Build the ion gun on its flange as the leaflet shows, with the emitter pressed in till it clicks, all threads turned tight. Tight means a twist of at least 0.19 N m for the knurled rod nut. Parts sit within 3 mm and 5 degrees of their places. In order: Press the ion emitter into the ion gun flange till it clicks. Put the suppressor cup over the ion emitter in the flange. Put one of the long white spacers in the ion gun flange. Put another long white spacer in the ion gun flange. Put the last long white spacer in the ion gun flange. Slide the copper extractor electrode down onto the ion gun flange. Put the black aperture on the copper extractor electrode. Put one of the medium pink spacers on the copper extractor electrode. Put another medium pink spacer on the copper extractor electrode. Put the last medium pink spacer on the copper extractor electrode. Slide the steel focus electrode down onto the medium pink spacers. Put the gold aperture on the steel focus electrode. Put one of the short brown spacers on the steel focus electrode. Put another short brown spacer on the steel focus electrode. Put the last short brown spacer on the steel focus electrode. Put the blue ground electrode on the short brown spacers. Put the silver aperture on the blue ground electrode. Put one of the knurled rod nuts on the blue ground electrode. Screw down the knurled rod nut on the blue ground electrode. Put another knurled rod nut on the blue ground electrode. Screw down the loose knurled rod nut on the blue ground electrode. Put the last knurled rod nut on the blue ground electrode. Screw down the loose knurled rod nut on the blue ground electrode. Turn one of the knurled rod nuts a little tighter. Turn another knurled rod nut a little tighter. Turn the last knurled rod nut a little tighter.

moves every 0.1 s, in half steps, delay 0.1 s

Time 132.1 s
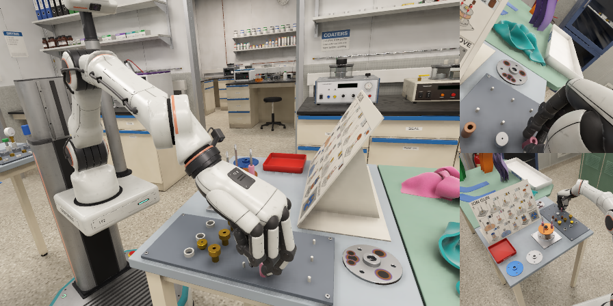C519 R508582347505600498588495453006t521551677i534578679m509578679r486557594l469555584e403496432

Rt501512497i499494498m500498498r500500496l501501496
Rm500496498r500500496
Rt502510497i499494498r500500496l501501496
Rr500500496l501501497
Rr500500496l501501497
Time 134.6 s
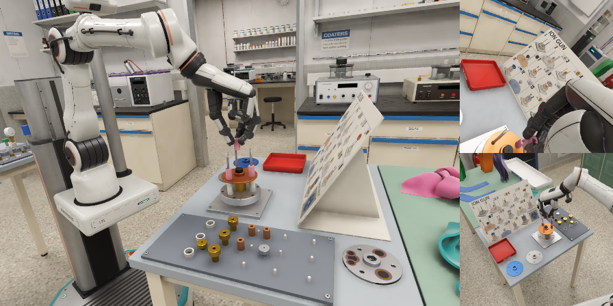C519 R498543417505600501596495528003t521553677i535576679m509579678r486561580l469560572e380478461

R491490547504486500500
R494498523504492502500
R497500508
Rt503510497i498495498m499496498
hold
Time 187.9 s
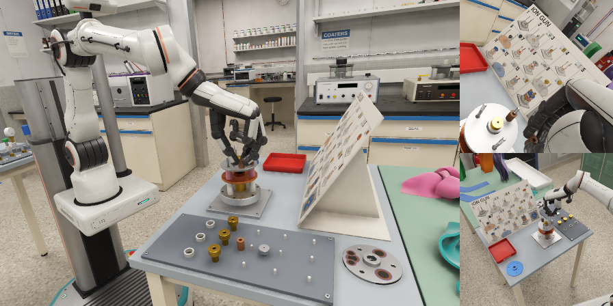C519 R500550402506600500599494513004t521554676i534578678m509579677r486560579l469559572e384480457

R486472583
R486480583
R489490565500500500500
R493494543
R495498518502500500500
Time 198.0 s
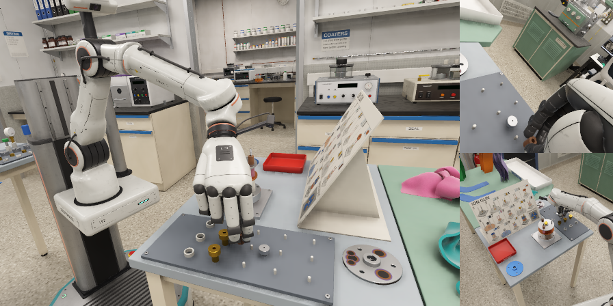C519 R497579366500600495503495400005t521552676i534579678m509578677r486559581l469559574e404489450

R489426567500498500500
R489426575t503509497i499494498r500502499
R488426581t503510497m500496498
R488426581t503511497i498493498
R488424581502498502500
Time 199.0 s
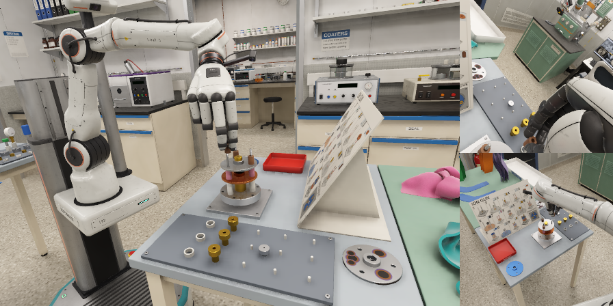C519 R492543408501600494504494400004t521553676i534579678m509578677r486561580l469559572e385479467

R495500520
Rt502509498m499497499
Rt502507498i499494498m499498499
hold
hold
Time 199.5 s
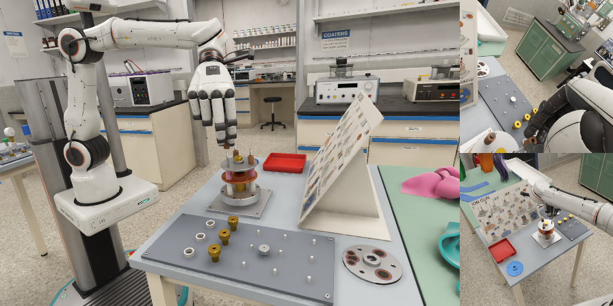C519 R492543411501600495505495400005t521552676i534579678m508578677r486561580l469559572e384478469

R496502500500500498500
R496506500500500496500
R498508498
R498508498500500498500
R498510498
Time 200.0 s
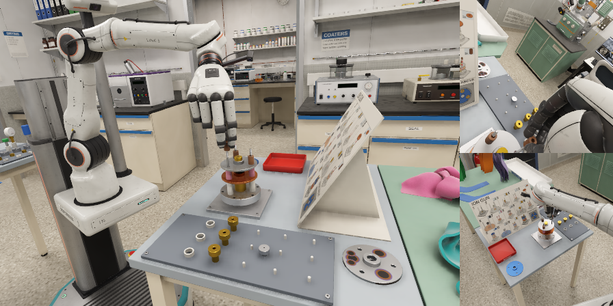C519 R492544411502600495505495400005t521552676i534579678m508577677r486561580l469559572e383478469

R496508500
R496506500m500499500
hold
hold
hold
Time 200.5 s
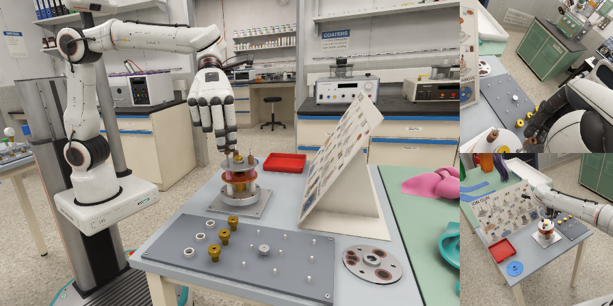C519 R492546411503600495505494400005t521552676i534579678m508578677r486561580l469559572e382478469

hold
hold
R498498498
hold
R498498498
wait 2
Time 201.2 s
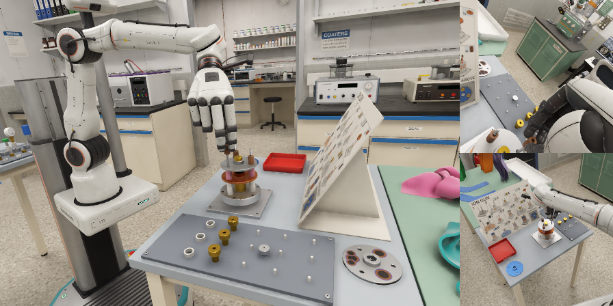C519 R492546411503600495505494400005t521552676i534579678m508578677r486561580l469559572e382478469

R498506498
R498516498
R498532498
R498540500
R498534498500500498500t503510497i498494497
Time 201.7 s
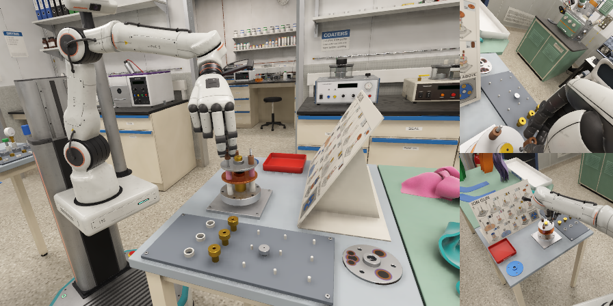C519 R492551411502600495505494400005t521552676i534578678m508577677r486561580l469559572e383478469

R498520498t503511497i498493497m500498499
R498508498t503512497
hold
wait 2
Rt502506499i499497499m500499500
R498500498t500499500i500499500m500499500
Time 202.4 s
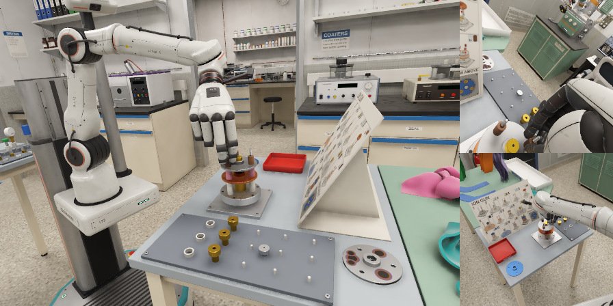C519 R492555411503600494505494400004t520552676i533578677m508577677r486561580l469559572e383478469

Ri500501500m500501500
Rt500499500i500502500m500502500
Rt500499500i500503500m500503500
Rt500498500i500503500m500503500
Rt500497500i500503500m500503500
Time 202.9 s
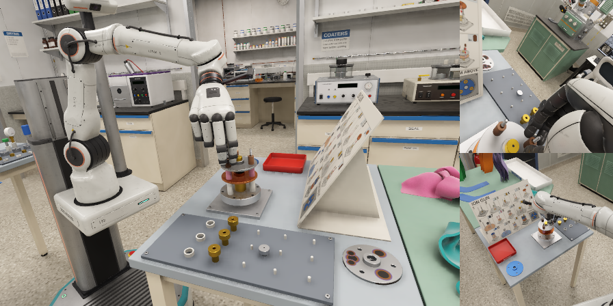C519 R492556411503600494505494400009t520549677i533580678m508579677r486561580l469559572e383478469

hold
Rt501500499i500502500m500503500r500498503l500499502
R498494500i500502500m500503500r500499505l500499505
R498486500t501501500r500499505l500498504
R498472500r500498509l501498507
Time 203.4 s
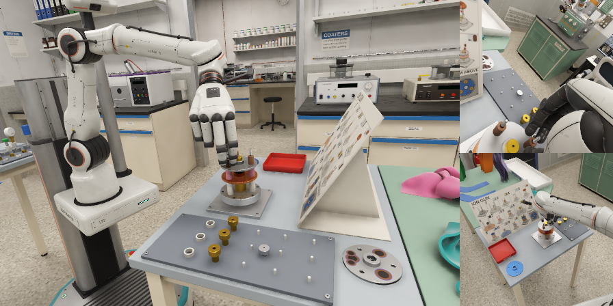C519 R492555411503600494505494400015t521547676i533584678m508584677r486559583l468558575e383478469

R496458500m501501501r500498507l501499505
R498458500r500499507
R498468498i500501500l501500502
R498482498l501500502
hold
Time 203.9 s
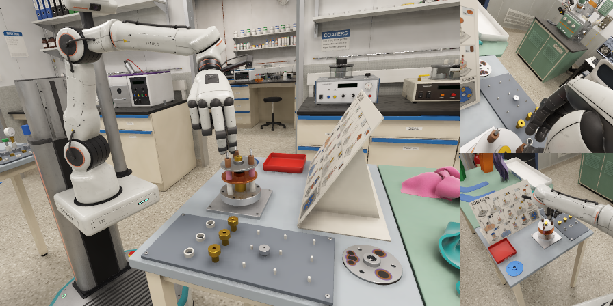C519 R492547411503600494505494400016t521548677i533585678m509585678r486557593l469557582e382478469

R498496500l500499502
hold
hold
Rt500498500i500503501m499499499
Rt500485503i500518505m498490492
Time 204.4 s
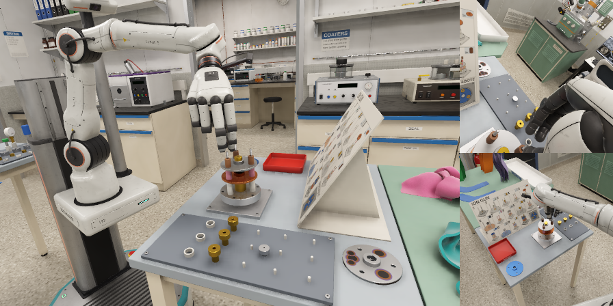C519 R492546411503600495505494400017t521548677i533586678m509585678r486557594l469556584e382478469

Rt500463503i498538504m498475465
Rt501452500i494549499m500476443
Rt501455496i490542494m501492445
Rt501471495m502500469
Rt500486497i494509497m501501489
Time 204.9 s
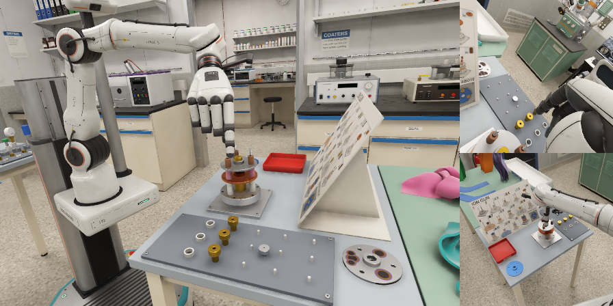C519 R492546411503600495505494400089t522492677i525644678m508561614r486557594l469556584e382478469

Rm500500495
hold
R498500506t500511502i500495502
R501502520500498500500t500512502i500490502
R505506540500494500500t500512501i500490502
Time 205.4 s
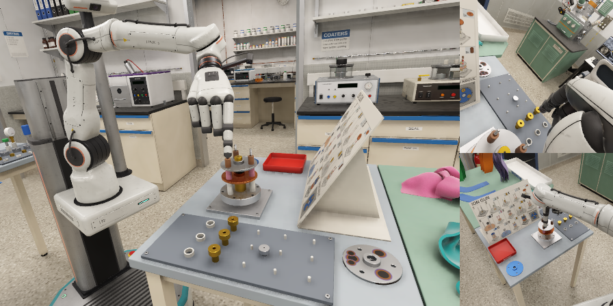C519 R492546412503600495505494400092t522490677i521645677m508561606r486557594l469556584e382478469

R508508556500492500500t500510500i500489500
R509510566500490502500t500509500i500490500
R509510568502490502500t500510499i500490499
R509512566502490500500t500510500i500489500
R509512566502490500500t500510500i500489500
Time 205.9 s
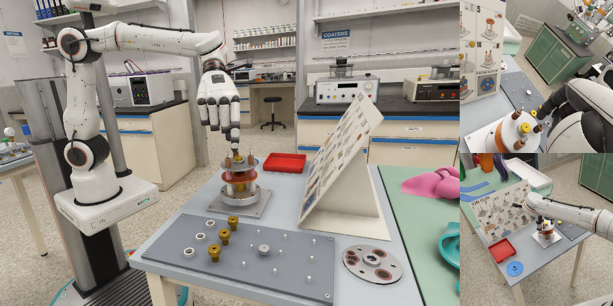C519 R495549428503600495513494401065t522508677i522626678m508561606r486557594l469556584e381478471

R508516564502490500500t500511500i500488499
R508524562502492500500t500509497i500489493
R508534560502492502500t500508493i500498499
R508536558502492500500t500508487i500506502
R508534556502492500500t501508485
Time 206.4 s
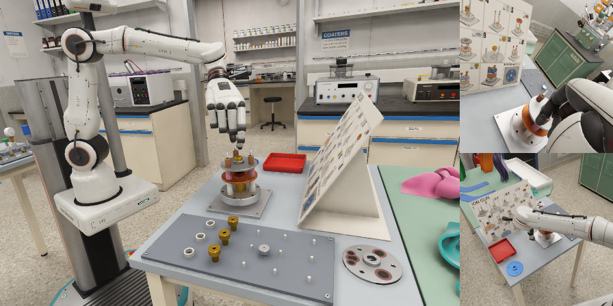C519 R498556446503600494522494403044t522523672i521615676m508561606r486557594l469556584e382478474

R506536556502492500500t500503492
R508538556502490500500t501506491
R508536558502490500500t501509494i500498500
R508534556502492500500t501511494i500494500m500500498r500500499l501500499
R506536556502492500500t500501498m500500499r500499500l501500500
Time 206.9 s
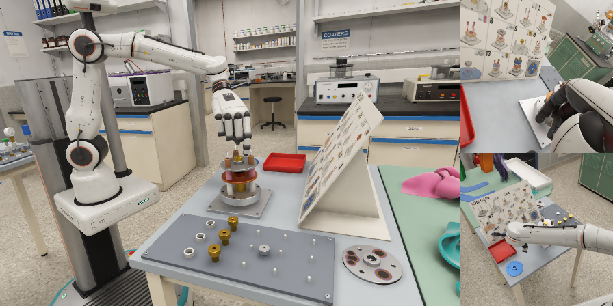C519 R501566462503600495530494405033t524536655i522618678m508561606r486557594l469556584e386479477

R508536556502492500500t500496500i500491492
R508536558502492500500i501488482r500500501
R508536556502492500500i502489481
R508534556502492500500i502491488
R508534556502490502500i501497496
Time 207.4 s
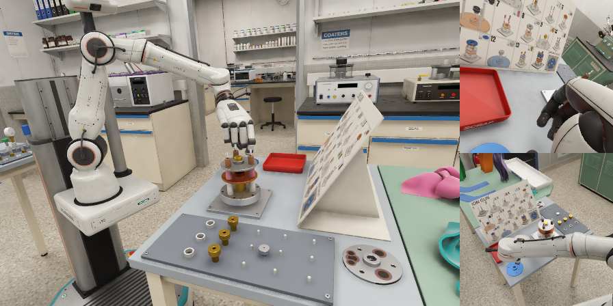C519 R504577477503600495537495407026t524534655i523601659m508561605r486557594l470555584e391481481

R508534556502490500500t499496504i500498499
R508532550502492500500t499499503i500497499r500500499
R505526538502494500500t500503501i501494498m500500497r500500496l500500497
R502514522t501504497i500499500m500500501r499500500l500500501
R499504508t501503497r500500501l500500501
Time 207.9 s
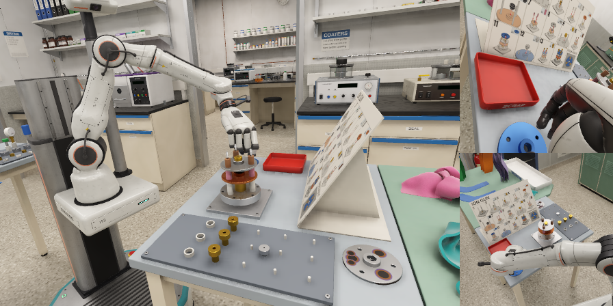C519 R507585490502600496543495410023t523534657i525594655m509561603r486557592l470556583e397483486

hold
Rt500501499
Rt500501500
R498506500
R498518500
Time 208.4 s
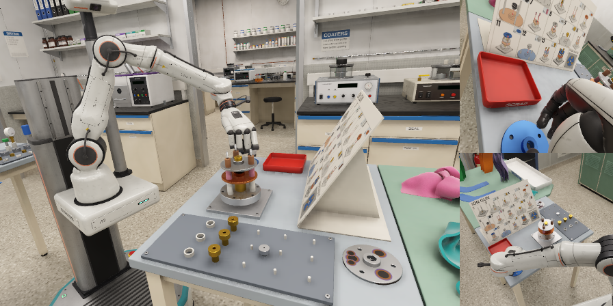C519 R507586491503600496543496410021t524537654i524596656m509561606r486557594l470556585e397483486

R498528500
R500528500
R500518500
R498506498
hold
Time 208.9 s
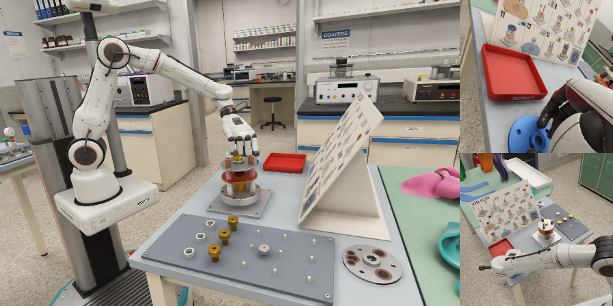C519 R507592491502600496543496410021t524537654i524596656m509561606r486557594l470556585e399485487

R498500498
hold
Rt501505500i501495500
hold
Ri500495500
Ri500495500
Ri500495500
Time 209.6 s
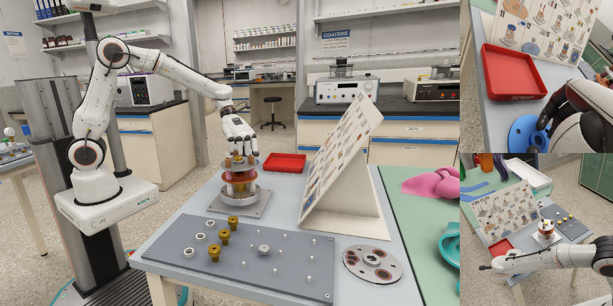C519 R507592491502600496543496410014t525541654i525592656m509561606r486557594l470556585e399485487

Rt499497500i500495500
Ri501494500
hold
Ri501494499m500501500
Rt501506499i501497498
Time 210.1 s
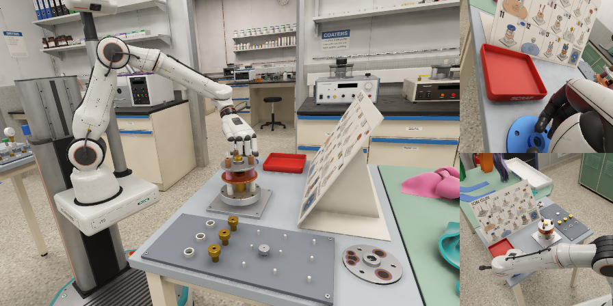C519 R507592491503600496543495410014t524539654i525586657m509561605r486557594l470556585e399484487

Rt502514496i502491495m500500496r500501497l500500497
Rt502521493i502485491m500500495r500500496l501501496
Rt503522492i503482491r500500496
Ri504481490m500500495r500500496l501501496
Rt503522491i504481490m500500496r500500496
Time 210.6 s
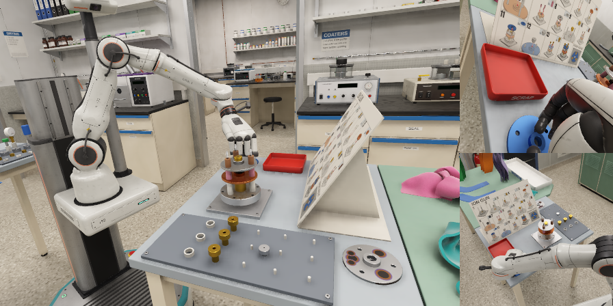C519 R507592491502600496543496410011t524541655i525585657m509562601r486557590l470556581e399485487

Rm500500496r499500496l501501497
Rm500500496r499501496l500501497
R498496498
R498488498m500500496r500501496l500501497
R500470494t503520491i501482490m500501496r500501496l500501497
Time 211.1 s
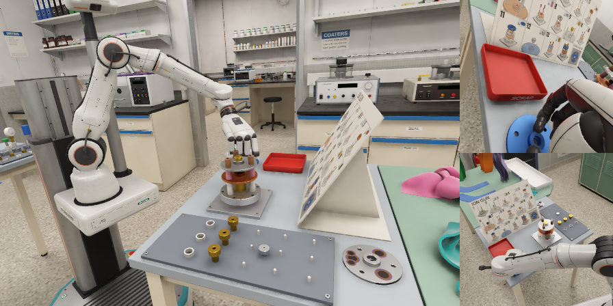C519 R507592491502600496543496410011t524542655i527585657m509562594r486558584l470558576e399484487

R499450490500502500500t503516493i500485492l500501497
R496442474500508500500t504519492i502484492m500502498r500502498
R495446454500516500500t503521490i503482490m500501498
R494450438500520500500t503522490i504481490r499502499
R493446430500522500500r499502499
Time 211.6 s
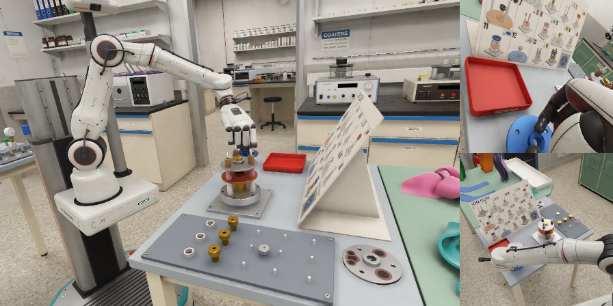C519 R506580486502600496537496407012t525541655i525585657m509564589r486560580l469559572e396483484

R493444428498524500500
R493444428498524500500
R491446428498524500500
R491446426498524500500
R493446428500524502500
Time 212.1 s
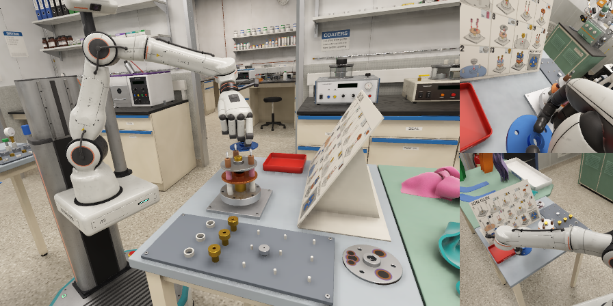C519 R504566466502600496516496401012t525542655i527585657m509564589r485561579l469559572e394481479

R493446426500524502500
R493446426498524500500
R493446428498524500500
R491454428498524500500
R491468422498526502500
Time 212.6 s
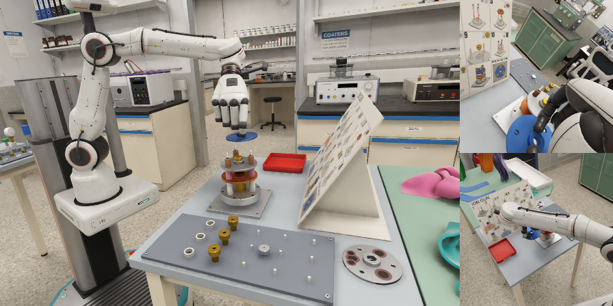C519 R502552447501600497493497400012t525542655i527585657m509564588r485561579l469559572e396482475

R492482418498528502500
R492492414498528500500
R490498418498528500500
R491498428498524500500
R492498448498516500500
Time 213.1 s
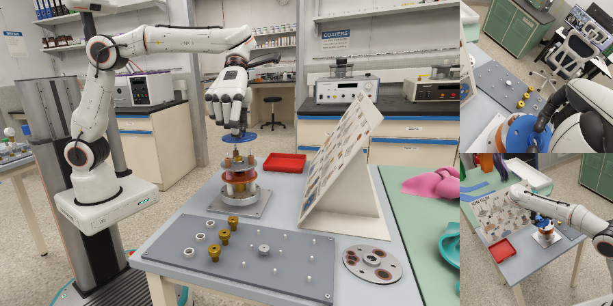C519 R500547425500600497468497405012t525542655i527585657m509564588r485561579l469559572e403485469

R494496466498510500500
R495496482498506500500
hold
hold
hold
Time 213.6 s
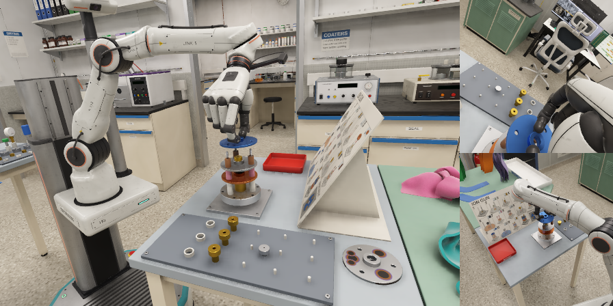C519 R499547416499600496459496409012t525542655i527585657m509564588r485561579l469559572e407487466

hold
hold
R496500498502502500500
R496504498502504502500
R496506496502504502500
R496506496502504502500
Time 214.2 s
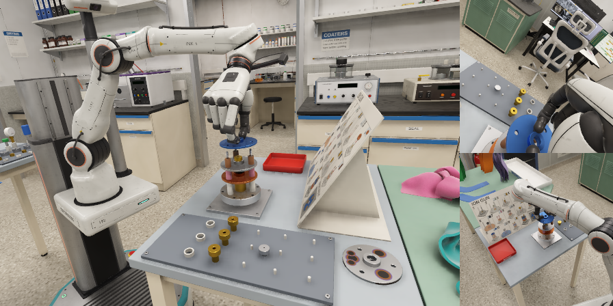C519 R499548416498600497458496409012t525542655i527585657m509564588r485561579l469559572e407488466

R494508498504504502500
R494508498504504502500
R494508498
R496508498
R496506500
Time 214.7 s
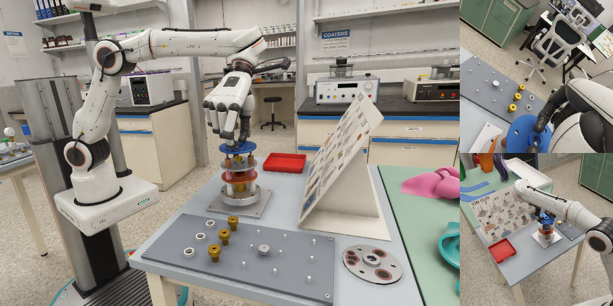C519 R499551416496600499455498411012t525542655i527585657m509564588r485561579l469559572e409489465

R496496500
Rt504522489i502482490
hold
hold
hold
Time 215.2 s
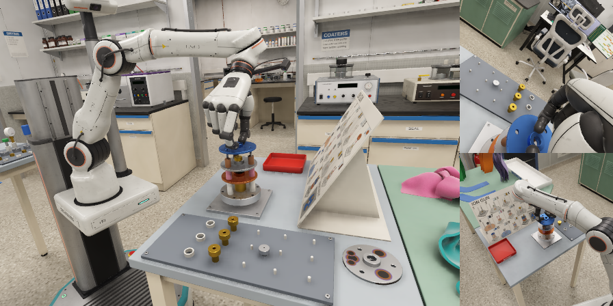C519 R499551416497600499455498411012t525541655i526585657m509564588r485561579l469559572e409489465

hold
R498494500
R498490498
R498490498
hold
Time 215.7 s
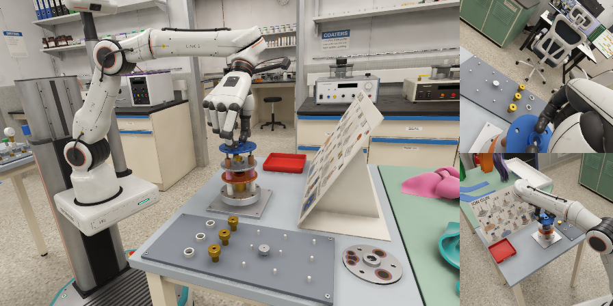C519 R499550416497600499455498411012t526541655i525585657m509564588r485561579l469559572e409489465

hold
hold
R496498500500496500500
R496500500500486500500
R494502500502484500500t501522489
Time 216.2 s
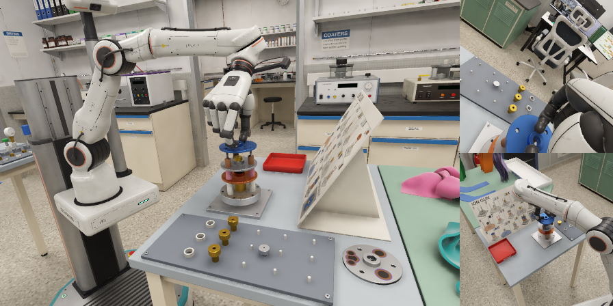C519 R499550416496600499457498410012t527541655i525585657m509564588r485561579l469559572e409489465

R494504500502488500500
R496506500500494500500
R498496500500500500500
hold
hold
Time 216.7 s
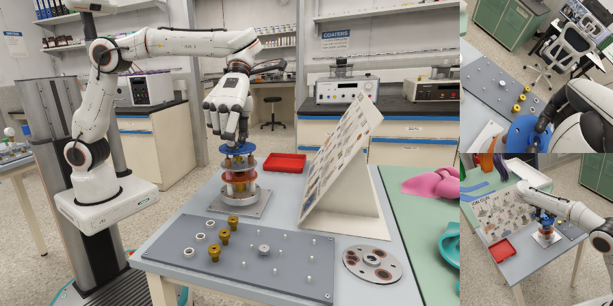C519 R499551416496600500464498407012t526541655i525585657m509564588r485561579l469559572e406487466

hold
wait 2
R496496500500498500500
R496492500
R496488500t500522489i503482491
hold
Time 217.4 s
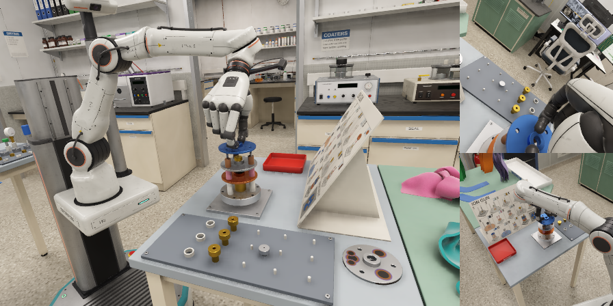C519 R498550416496600500465498406012t526541655i525585657m509564588r485561579l469559572e406487466

hold
hold
R498500500496506498500
R500500502494510498500
R500500502496506500500
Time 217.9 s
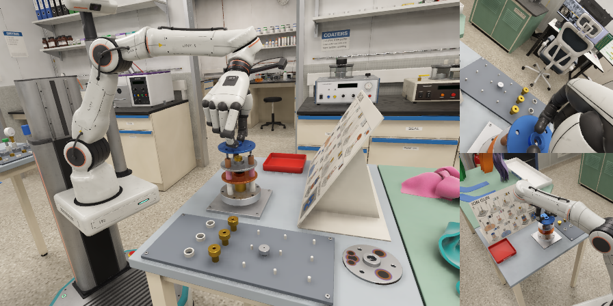C519 R499550416496600498462497408012t524542655i525586658m509564588r485561579l469559572e406487466

hold
hold
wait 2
R496496500500502500500
R496498500498504500500
R498500500498506500500
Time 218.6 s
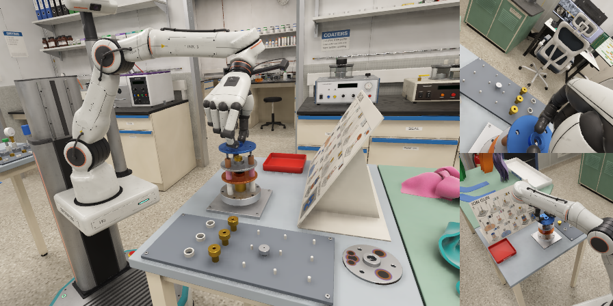C519 R499550416496600497460496408012t524542655i525586658m509564588r485561579l469559572e408488466

R498502500
R498506498500502500500
R496506498
R496504500
R496500500
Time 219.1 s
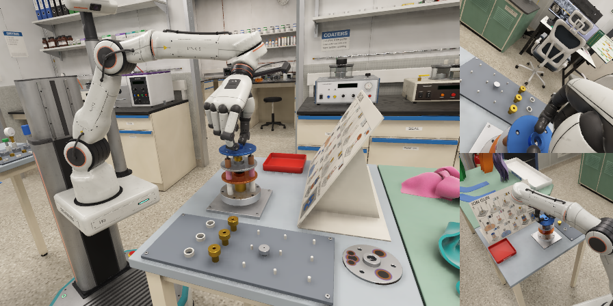C519 R499552416495600496457495410012t524542655i525586658m509564588r485561579l469559572e409489466

hold
hold
R498504500
R498510498
R496514498
R496510500
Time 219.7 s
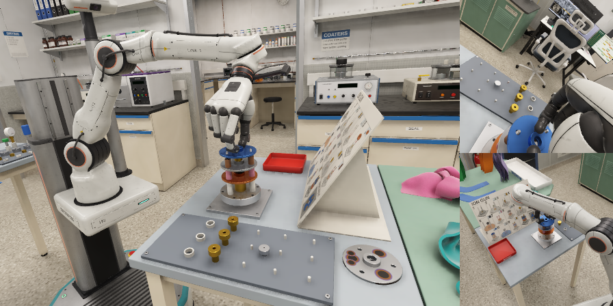C519 R499554416495600496457495410012t524542655i525586658m509564588r485561579l469559572e409489466

R496504500
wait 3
R498502498t501512495i502490496
Rt500501500i500499500
Rt500499500i500501500
Rt500498500i500502500
Rt500497500i499503500
Rt500497500i499503500
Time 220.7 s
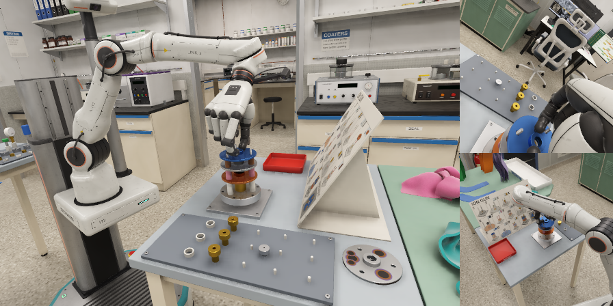C519 R499556416495600496457495410014t523540655i525587657m509564588r485561579l469559572e409489466

Rt500493500i499510499m500499506r500498505l501498504
Ri499510499m500499508l500498504
Rt500494501m500501510r500497509l501497508
Rt501496501i500501500m500500509r500499506l500499505
Ri500498500m500499507r500500505l501500504
